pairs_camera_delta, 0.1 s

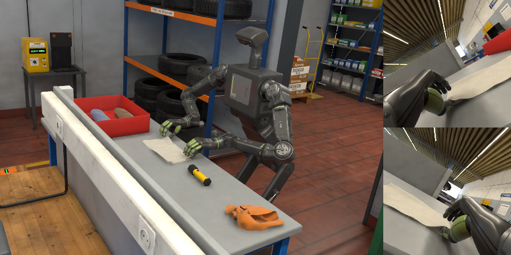R -138 48 2075, -55 79 -26, -54 -58 -62, 21, tips 15 29 124, 21 65 125, 4 65 126, -13 66 122, -28 68 109. L -17 131 1885, -74 67 3, 54 57 62, 21, tips 15 -29 124, 21 -65 125, 4 -65 126, -13 -66 122, -27 -68 109. Base. Camera 1670, 8 -93 -36

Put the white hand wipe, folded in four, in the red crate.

R: position x=+10 y=-3 z=+6 rotation rx=+0.9 ry=+0.6 rz=-1.3 grip=+3 thumb thumb_x=+0 thumb_y=-1 thumb_z=+0 index index_x=+0 index_y=+1 index_z=+0 middle middle_x=+0 middle_y=+2 middle_z=+0 ring ring_x=+0 ring_y=+2 ring_z=+0 little little_x=+0 little_y=+1 little_z=+0 | L: position x=+11 y=-3 z=+5 rotation rx=+0.9 ry=+0.6 rz=-1.3 grip=+4 thumb thumb_x=+0 thumb_y=+3 thumb_z=+0 index index_x=+0 index_y=-2 index_z=+0 middle middle_x=+0 middle_y=-2 middle_z=+0 ring ring_x=+0 ring_y=-2 ring_z=+0 little little_x=+0 little_y=-2 little_z=+0 | base forward=+0 left=+0 turn_left=+0.0
